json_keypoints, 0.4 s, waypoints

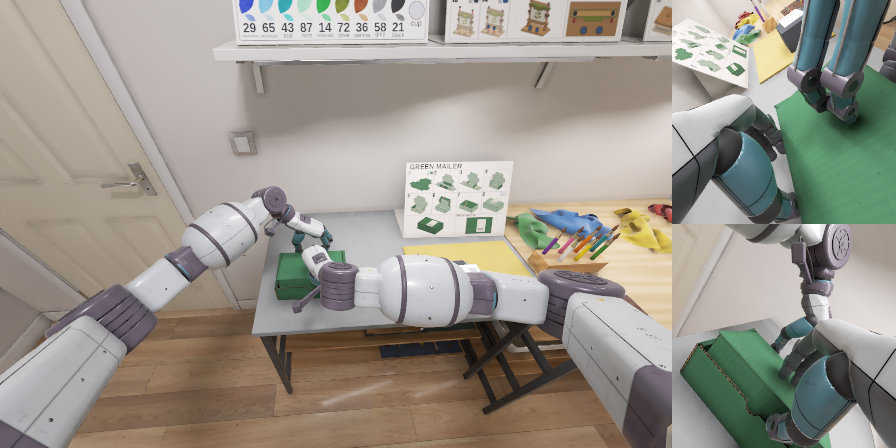R 605 18 903, 31 -1 -95, 90 32 29, 50, tips 21 23 153, 30 94 155, 6 93 155. L 740 34 857, 0 0 -100, -7 100 0, 56, tips 21 -19 153, 30 -95 154, 6 -96 155. Base. Camera 148 -6 1524, 74 -6 -67, -8 -100 0
{"right": {"points": [568.3, 19.8, 1016.9, 573.2, 6.9, 892.6, 636.8, 29.3, 912.7], "thumb": [21.1, 22.7, 152.8], "index": [29.5, 93.7, 154.7], "middle": [5.6, 93.2, 154.6]}, "left": {"points": [740.4, 34.3, 977.3, 737.7, 71.7, 857.2, 742.8, -4.0, 857.4], "thumb": [21.2, -19.5, 152.9], "index": [29.6, -95.5, 154.0], "middle": [5.9, -96.1, 154.8]}, "base": [0.0, 0.0, 0.000]}

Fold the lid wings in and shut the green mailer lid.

{"right": {"points": [592.9, 17.7, 1015.9, 572.1, 6.6, 893.6, 635.1, 27.7, 899.1], "thumb": [21.1, 25.5, 152.9], "index": [29.7, 91.0, 154.8], "middle": [5.6, 92.6, 154.6]}, "left": {"points": [740.4, 34.3, 977.2, 737.9, 72.0, 857.0, 742.9, -4.2, 857.3], "thumb": [21.4, -19.4, 152.8], "index": [29.6, -96.4, 154.9], "middle": [5.9, -96.9, 154.8]}}
